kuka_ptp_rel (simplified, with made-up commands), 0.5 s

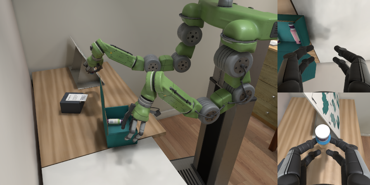R joints 7 11 64 42 102 120 -75, 610 -416 176, 17 -62 -77, -96 -26 0, 27, tips 18 -22 147, 18 21 147, -18 14 144, -18 -16 145. L joints 2 -25 75 82 129 138 35, 513 211 151, 41 0 -91, 1 100 0, 54, tips 18 35 147, 18 -35 146, -18 -35 146, -18 35 146. Torso joints 671. Base. Camera 678 930 773, -24 -83 -50, -97 26 2

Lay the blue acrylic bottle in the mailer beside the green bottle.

R: PTP_REL {A1 -0.07, A2 -0.70, A3 0.69, A4 0.41, A5 -0.28, A6 0.36, A7 -0.32}
R: GRIP(12.5)
R: SET_thumb({thumb_x 0.0, thumb_y 0.5, thumb_z -0.6})
R: SET_index({index_x 0.0, index_y -1.7, index_z -1.0})
R: SET_middle({middle_x 0.0, middle_y -1.7, middle_z -0.4})
R: SET_ring({ring_x 0.0, ring_y 0.8, ring_z -0.5})
L: PTP_REL {A1 0.19, A2 -0.59, A3 0.26, A4 0.55, A5 0.03, A6 0.15, A7 -0.21}
L: GRIP(54.3)
SET_base({forward -0.2, left 1.2, turn_left -0.57})
